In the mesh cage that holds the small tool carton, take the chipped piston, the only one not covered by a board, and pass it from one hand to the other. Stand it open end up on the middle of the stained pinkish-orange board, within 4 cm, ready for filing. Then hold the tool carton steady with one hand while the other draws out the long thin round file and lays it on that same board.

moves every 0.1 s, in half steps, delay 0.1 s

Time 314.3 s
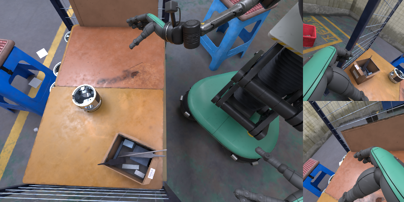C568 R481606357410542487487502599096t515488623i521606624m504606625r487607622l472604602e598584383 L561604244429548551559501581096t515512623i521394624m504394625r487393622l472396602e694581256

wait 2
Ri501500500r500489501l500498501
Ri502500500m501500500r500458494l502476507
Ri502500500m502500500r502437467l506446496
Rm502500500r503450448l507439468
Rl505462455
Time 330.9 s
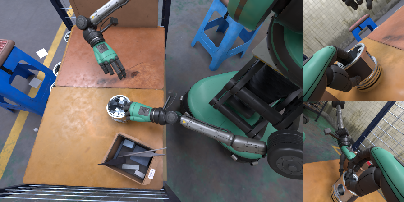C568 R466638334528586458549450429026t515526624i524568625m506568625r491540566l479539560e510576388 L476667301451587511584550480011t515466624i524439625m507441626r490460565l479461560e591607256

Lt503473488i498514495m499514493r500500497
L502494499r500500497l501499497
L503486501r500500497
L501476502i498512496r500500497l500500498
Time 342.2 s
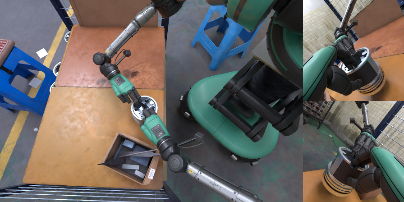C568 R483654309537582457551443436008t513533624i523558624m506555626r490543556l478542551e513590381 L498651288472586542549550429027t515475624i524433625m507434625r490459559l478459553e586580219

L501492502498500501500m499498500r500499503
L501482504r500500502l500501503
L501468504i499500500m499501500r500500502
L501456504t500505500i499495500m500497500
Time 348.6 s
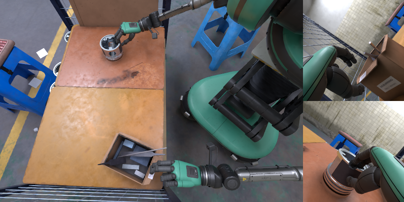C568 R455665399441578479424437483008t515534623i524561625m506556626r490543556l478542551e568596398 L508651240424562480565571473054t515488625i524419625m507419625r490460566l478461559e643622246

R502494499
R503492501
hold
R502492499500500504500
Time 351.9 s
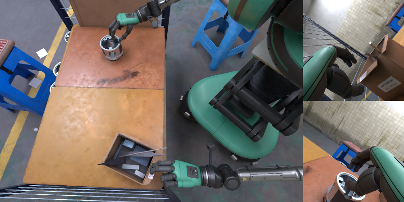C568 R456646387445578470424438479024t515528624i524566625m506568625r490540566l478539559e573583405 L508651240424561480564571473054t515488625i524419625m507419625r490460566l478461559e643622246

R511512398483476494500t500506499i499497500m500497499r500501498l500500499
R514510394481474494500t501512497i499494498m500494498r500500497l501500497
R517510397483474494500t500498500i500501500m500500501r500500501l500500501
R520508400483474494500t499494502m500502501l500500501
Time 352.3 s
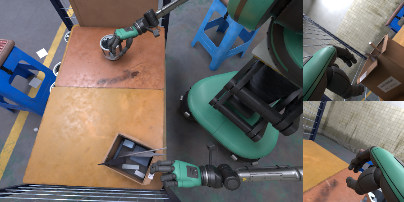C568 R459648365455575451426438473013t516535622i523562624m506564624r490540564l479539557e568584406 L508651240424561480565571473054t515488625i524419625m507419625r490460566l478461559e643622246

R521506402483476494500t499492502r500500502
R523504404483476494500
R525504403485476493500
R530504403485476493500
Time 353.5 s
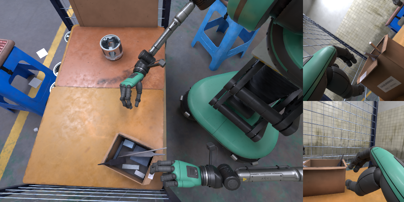C568 R481649301503552414438434458024t515527624i523566625m506567625r490540566l478539559e548596398 L508651240424561480565571473054t515488625i524419625m507419625r490460566l478461559e643622246

R556496415480470493500
R558494416481470494500
R558492422481472494500
R556490432483472494500
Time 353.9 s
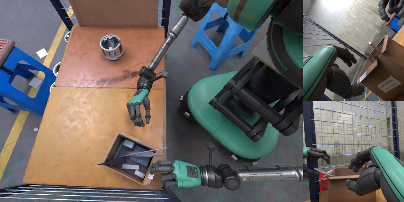C568 R493648285521540411443431456024t515527624i523566625m506567625r490540566l478539559e541603390 L508651240424562480565571473054t515488625i524419625m507419625r490460566l478461559e643622246

R544492447487478494500
R532494465490484495500
R519496482
R506496493497496499500
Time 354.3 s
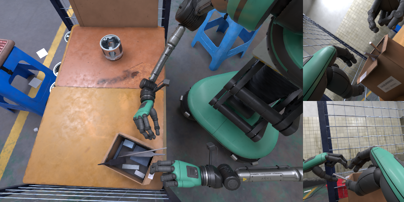C568 R503646273538528412448428454024t515527624i523566625m506567625r490540566l478539559e537607382 L508651240424561480565571473054t515488625i524419625m507419625r490460566l478461559e643622246

hold
R500500500
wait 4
R498500501
hold
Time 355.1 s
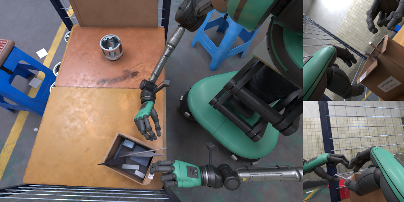C568 R504646272539528412448428454024t515527624i523566625m506567625r490540566l478539559e537608381 L508651240424561480565571473054t515488625i524419625m507419625r490460566l478461559e643622246

hold
R503500492 L494504500500498500500
R507502485499500503500 L485512499
R512506476500500504500 L475522497500496500500
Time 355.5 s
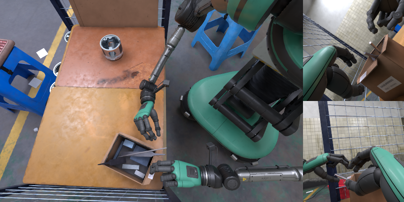C568 R504646272539528412448428454024t515527624i523566625m506567625r490540566l478539559e537608381 L507651240424561480565571473054t515488625i524419625m507419625r490460566l478461559e642623246

R517508470 L468526495500494500500
R517508470501500502500 L468526495
R513506472 L470522494
R512506474 L476518494
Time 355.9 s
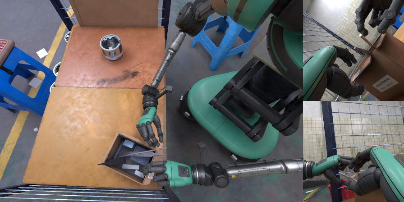C568 R507648266539528412449427454024t515527624i523566625m506567625r490540566l478539559e538611377 L501656239424562478565571475054t515488625i524419625m507419625r490460566l478461559e634624253

R511506479 L483514496
R508504486 L490506497
R503502492
R501500497 L500500500
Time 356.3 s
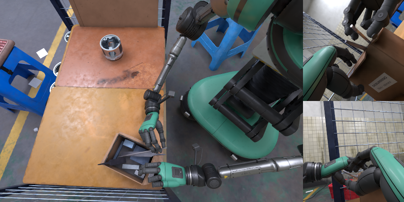C568 R509649262538528412450427454024t515527624i523566625m506567625r490540566l478539559e538613374 L498659238424562478565571475054t515488625i524419625m507419625r490460566l478461559e629624255

hold
Lt500497500i500503500m500503500
Lt500495500i500505500m500505500
Lt500495500i500505500m500505500
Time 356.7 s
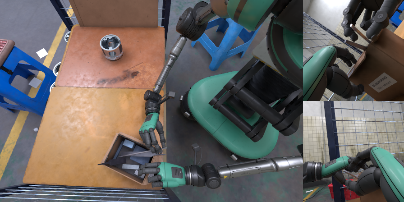C568 R509649261538529412450427454024t515527624i523566625m506567625r490540566l478539559e538613374 L497659238424562478566571475051t515486625i524420625m507420626r490460566l478461559e629624255

Lt500495500i500505500m500505500
Lt500496500i500505500m500505500
Lt500496500i500505500m500505500
Lt500496500i500504500m500505500
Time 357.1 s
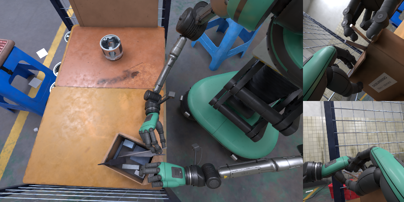C568 R509649261538529412450427454024t515527624i523566625m506567625r490540566l478539559e538613374 L497659238424562478566571475039t515481625i524427625m507427625r490460566l478461559e629624255

Lt500495500i500504500m500505500
Lt500495500i500504500m500505500
Lt500495500i500504500m500506500
Lt500495500i500504500m500506500
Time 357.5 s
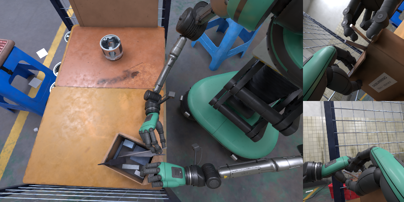C568 R509649261538529412450427454024t515527624i523566625m506567625r490540566l478539559e538613374 L497659238424562478566571475028t515475625i524432625m507433626r490460566l478461559e629624255

Lt500495500i500504500m500506500
Lt500495500i500505500m500506500
Lt500495500i500505500m500506500
Lt500495500i500505500m500501499
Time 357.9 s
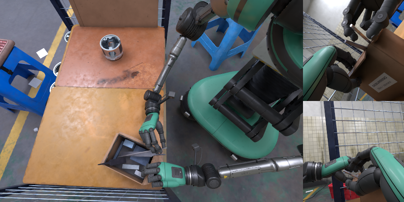C568 R509649261538529412450427454024t515527624i523566625m506567625r490540566l478539559e538613374 L497659238424562478566571475016t515469625i524438625m507440626r490460566l478461559e629624255

Lt500495500i500505500
Lt500494500i500505500
Lt500500499i500505500
Li500505500
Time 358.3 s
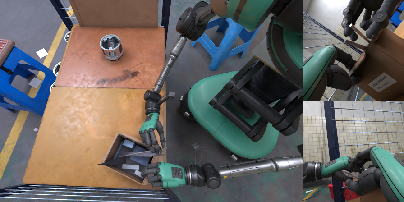C568 R509649261538529412450427454024t515527624i523566625m506567625r490540566l478539559e538613374 L497659238425562478566571475009t515465625i524443625m507439626r490460566l478461559e629624255

Lt500494498i499502499m499503499
Lt501488497i499503498m499504498r500500498l501499499
Lt501485496i499504497m499505498r500500497l501499497
Lm500506498
Lt502489497i499504499r500500497l500500498
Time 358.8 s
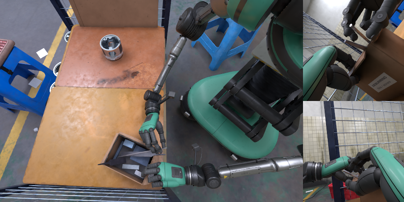C568 R509649261538529412450427454024t515527624i523566625m506567625r490540566l478539559e538613374 L497660238425562478566571475006t515463624i524445625m506439625r490460564l479461558e629624255

L500498500m500507497r500500497l500500498
Ll500500498
Lr500500497l501499498
Rt500503500i500498500m500498500
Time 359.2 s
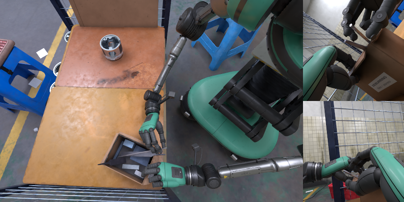C568 R509649261538529412450427454024t515527624i523566625m506567625r490540566l478539559e538613374 L497660238425562478566571475005t515463624i523445625m507440625r490460561l479460555e629624255

Rt500505500i500496500m500496500 Li499505498r500499497l500499498
Rm500496500
Rt500504500i500496500m500495500
Rt500504500i500496500m500495500 Li499504499r499499499l500499498
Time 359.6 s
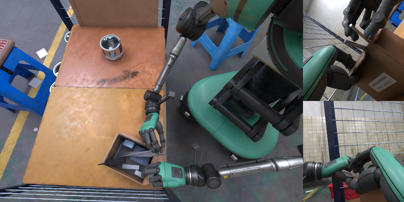C568 R509649261538529412450427454017t515531624i523563625m506563625r490540566l478539559e538613374 L497660238425562478566571475005t515463624i523445625m507440625r490459558l479459552e629624255

Ri500496500m500495500
Rt500504500i500496500m500495500
Rt500504500i500496500m500495500 Lr500499499
Rt500504500i500496500m500495500
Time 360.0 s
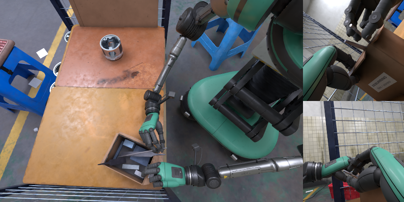C568 R509649261538529412450427454008t515535624i523559625m506557625r490540566l478539559e538613374 L497660238425562478566571475005t515463624i523445625m507440625r490458557l478458551e629624255

Rt500504500i500495500m500500499
Rt500499500i500495500m500501499
Rt500501500i500499500m500498499
Rt501512496i499495498m500492498r500501499
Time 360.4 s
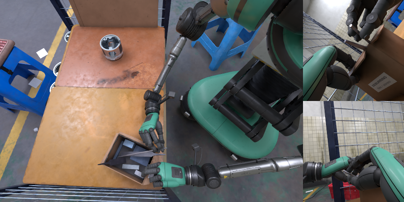C568 R509649261538529412450427454003t515537625i524554626m506557625r490540566l478539559e538613374 L497660238425562478566571475005t515463624i523445625m507440625r490458556l478458551e629624255

Rt503524490i498491495m499488495r500500497l501500497
Rt504530486i497487494m499485493
R504496500m499486492r500500497
R509492501i497488494m498487493r500500497l501500498
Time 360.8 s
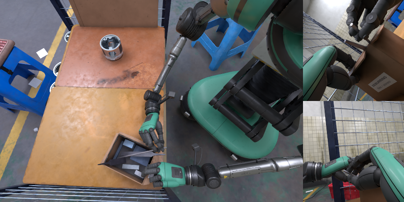C568 R509649261538529412450427454000t515542623i524552625m507553625r490540563l479539557e538613374 L497660238425562478566571475005t515463624i523445625m507440625r490458556l478458551e629624255

R519488504i497489495r500500497l501500498
R527482505r500500497l500500498
R536474506t502521489r500500497l500500498
R543468507i496489495m497488494l500500498e528490528
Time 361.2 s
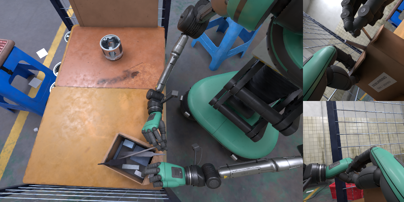C568 R513647262538529412450427454000t516546622i525551624m508551624r490540560l479540554e540612377 L497660238425562478566571475005t515463624i523445625m507440625r490458556l478458551e629624255

R543460507498500505500r500501498l500501498
R536454506495502508500
R522450502493504515500t501515494i497492497m497492496r500501497l500501498
R511444502491506521500t501506497i498496499m497496498l500501498
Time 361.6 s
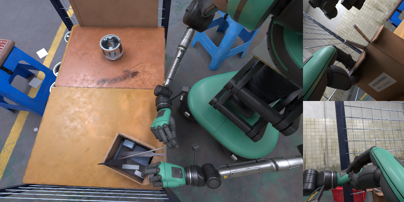C568 R521639263537529412452425455000t516546622i524551624m508550624r490540558l479540552e546609383 L497660238425562478566571475005t515463624i523445625m507440625r490458556l478458551e629623255

R504444500490508523500t500497500i499500500m499500500r499501497l500501498
R503450501491506521500t500496500i500501500m500501500r499502500l500501500
R503464501493504515500r499501502l500500502
R500478500495502508500r500500504l501499503
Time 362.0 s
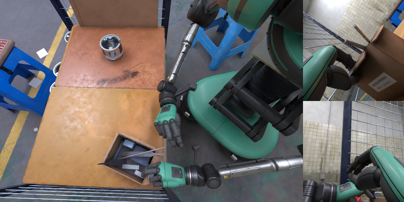C568 R522628263528528408462415463000t515543622i524552625m506551625r490542555l478542550e549608386 L497660238425562478566571475005t515463624i523445625m507440625r490458556l478458551e629623255

R500490500497502503500i500499500r500500504l501499503
Rt500494502i500500501m501501501r500498509l501498508
Rt500497502i500498501m501500501
Rr500499505
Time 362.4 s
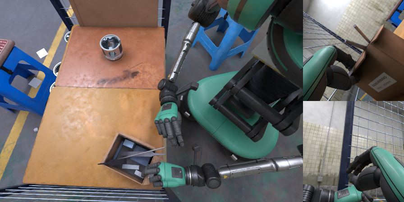C568 R522625263525527407465413465000t515541622i524553625m505551625r490541561l479540555e550608387 L497660238425562478566571475005t515463624i523445625m507440625r490458556l478458551e629623255

Rt500497501i499505499m500506500
R500506500501498497500t500491501i500511500m500512500
R496514501502496495500t500488500i500514500m500514500 Lt503490497i499505498m499507497r500499500
R492526501505494492500i500511500
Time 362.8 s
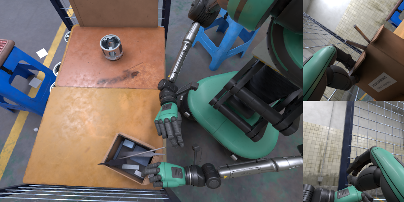C568 R522625263526527407465413465006t515536624i524556626m506557625r490540566l479539560e550608386 L497660238425562478566571475005t515463624i523445625m507440625r490458556l478458551e629623255

R490536502506492487500
R488540502505492485500
R489542504507492485500
R488542502508490486500
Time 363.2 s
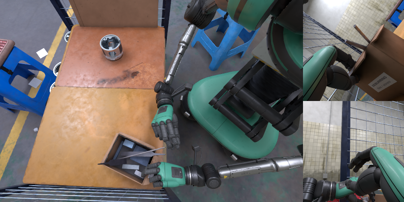C568 R520632263533528410460418460024t515527624i524567626m506567625r490540566l479539560e546608385 L497660238425562478566571475005t515463624i523445625m506440625r490457556l478458551e629623255

R488542502508490486500
R484540502506492487500
R482538498505494490500
R476532494
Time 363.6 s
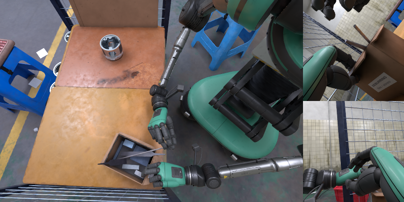C568 R518641264542528414454424453025t515527624i524567626m506567625r490540566l479539560e540609381 L497660238425562478566571475005t515463624i523445625m506440625r490457556l478458551e629623255

R473526491502498499500
R473522491502500499500
R476518492
R479514495
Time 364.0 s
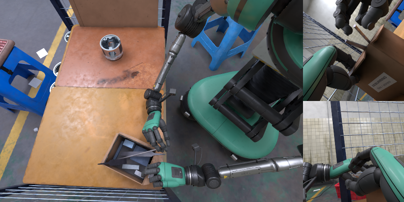C568 R512648262544528415453426451025t515527624i524567626m506567625r490540566l479539560e537611376 L497660238425562478566571475005t515463624i523445625m506440625r490457556l478458551e629623255

R481510496
R489508498
R493504498
hold
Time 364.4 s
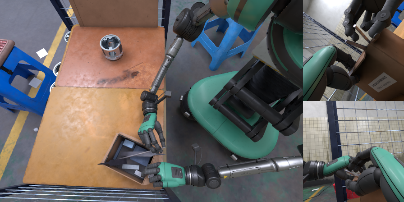C568 R509650262544528415453427451025t515527624i524567626m506567625r490540566l479539560e535612372 L497660238425562478566571475005t515463624i523445625m506440625r490457556l478458551e629623255

hold
hold
R498496501t500504500i500494500m500495500
R498494501
Rt500504500i500494500m500495500
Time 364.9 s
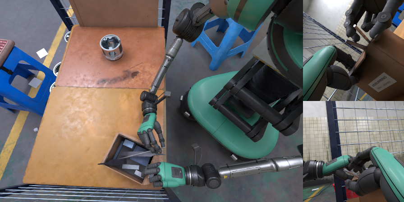C568 R508650262544529415453427451023t515527624i524566626m506566625r490540566l479539560e535612372 L497660238425562478566571475005t515463624i523445625m506440625r490457556l478458551e629623255

Rt500503501i500494500m500495500
Rt500503501i500494500m500495500
Rt499504500i500494500m500495500
Rt499506500i500494500m500495500
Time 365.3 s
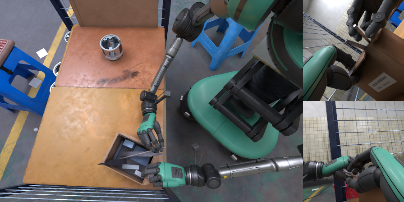C568 R508650262544529415453427451011t516532625i524558626m506559626r490540566l479539560e535612372 L497660238425562478566571475005t515463624i523445625m506440625r490457556l478458551e629623255

Rt500506500i500494500m500494500
Rt500506500i500499499m500500499
Rt500503499i499498499m500498499
R501500502t501512496i498491497m499493497r500500499l500500499 Lm500508496
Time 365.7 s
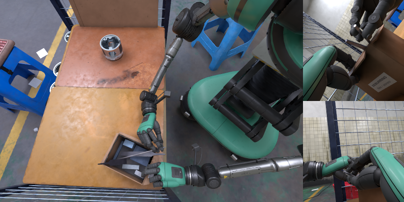C568 R508650262544528415453427451002t515537625i525554627m506555626r490540566l479539560e535612372 L497660238425562478566571475005t515463624i523445625m506440625r490457556l478458551e629623255

Rt503522491i496485495m499487494r500500497l500500497
Rt504529486i495481492m499484491
Ri495483492r500500497l501500497
Rt504529486i496483492m500484491r500500497l501501498
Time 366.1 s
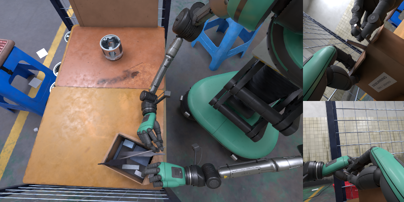C568 R508650262544528415453427451000t515539624i524552626m506554626r490540564l479539558e535612372 L497660238425562478566571475005t515463624i523445625m507440625r490457556l478458551e629623255

R503498501t504523488i497484493m502490495l501501498
R507492502t504521489i496485493r500500497l500500498
R514488503l500500498
R519484506m500493496r500501497l500500498
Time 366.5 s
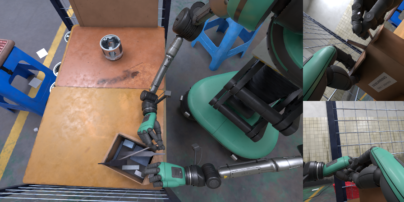C568 R509649262544529415453427451000t516549621i526546624m505546622r490540560l479540555e535612373 L497660238425562478566571475005t515463624i523445625m507440625r490457556l478458551e629623255

R528478506l500501498
R535474508r500501498l500501498
R540470509498500501500i495488494r500501499
R540464509497500503500r500501499l500501499e526490529
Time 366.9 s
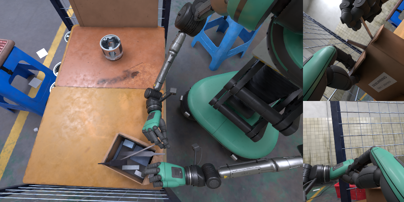C568 R514645263544529415453427451000t517549621i525549625m507546622r490541557l478541552e537610378 L497660238425562478566571475005t515463624i523445625m507440625r490457556l478458551e629623255

R533456507495502508500i494490495r500501499l500501499
R521450505493504515500r499501499
R510444503491506521500r499501499
R504442500489508521500i494489495r500501499
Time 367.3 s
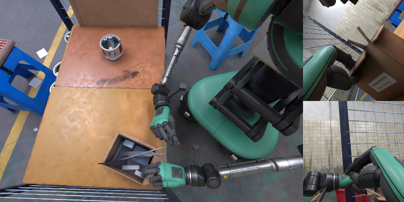C568 R521636265541529413457422454000t517549621i526548625m507546622r490542556l478542551e542607384 L497660238425562478566571475005t515463624i523445625m507440625r490457556l478458551e629623255

R503448501490506519500t501516492i495490495m498494496r500501499l500500499
R503460501491504516500t499507496i497493497m498498499r500501498l500501498
R500478500t498498500i499497499m499502502r500501498
R500492500497502503500t499492501i500502501m501505503r500501499l501500500
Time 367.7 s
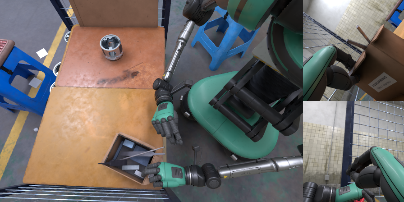C568 R521626265533528410467414461000t515550620i524548625m505546622r490543555l478542550e545606387 L497660238425562478566571475005t515463624i523445625m507440625r490457556l478458551e629623255

Rt498493501i500501501r500500502l501499502
Rm500505502r500499504l501498504
Rm499504502r500498504l501498504
Rt498495501m499505503r500499503
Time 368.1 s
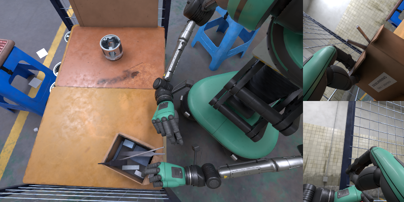C568 R521625265531527409468413463000t516546620i525551626m505547623r490543556l478542551e545606387 L497660238425562478566571475005t515463624i523445625m507440625r490457556l478458551e629623255

Ri501500500
R500506500501498497500t498490502i502505501m500508503r500500502l500500502
R497514499500498496500t499484503i502511502m499513503r500500503
R494526500502498493500t499483502i501516501m501516501r500500504l501498503
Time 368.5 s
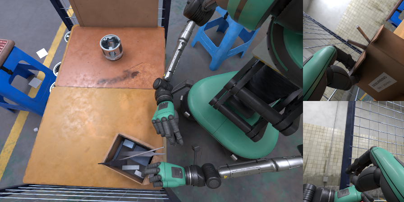C568 R521625265532527409468413462000t514542621i526552626m504552625r490542559l479540554e545606387 L497659238425562478566571475005t515463624i523445625m507440625r490457556l478458551e629623255

R490536502503498490500t500488501i500514500l501498503
R490542502504496488500i500511500l500499503
R490546502504496488500t501498501i498502499r500500502l500500502
R489544500504496488500t501500501
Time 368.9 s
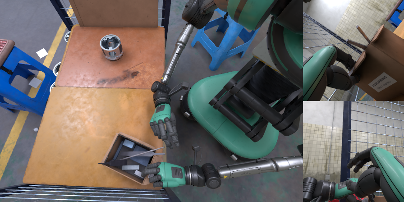C568 R520632265536526410462416460027t514526623i527569627m505567626r490542563l479538558e544608384 L497660238425562478566571475005t515463624i523445625m507440625r490457556l478458551e629623255

R489544500505496490500i498498499m501500499r500499501l500500501
R485542499503496490500m501499499r500499501
R481538496503496492500t501501500i499499499 Li500503499m499508496
R476530492t501501501r500499501
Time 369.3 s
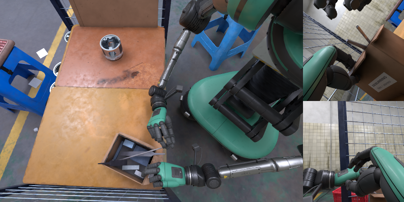C568 R517642265541525412457421457027t514526624i525567626m506568625r490541565l479539559e541610380 L497660238425562478566571475005t515463624i523445625m507440625r490457556l478458551e629623255

R471524492
R473520491500500500500
R474516493
R476512494
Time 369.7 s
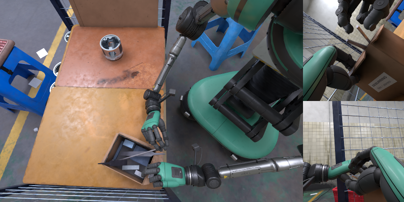C568 R511648263542525413456422456025t515527625i524566625m506567625r490540566l478539559e538613374 L497660238425562478566571475005t515463624i524445625m506440625r490457556l478458551e629623255

R481510496
R489508498
R495504498
hold
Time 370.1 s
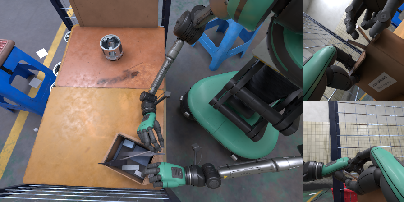C568 R507650262542525413456422456025t515527625i524566625m506567625r490540566l478539559e536614370 L497660238425562478566571475005t515463624i524445625m506440625r490457556l478458551e629623255

R500500500
hold
hold
R500498500502502495500t500504500i500498500m500497500
R502500499503502492500t500506500i500496500m500495500
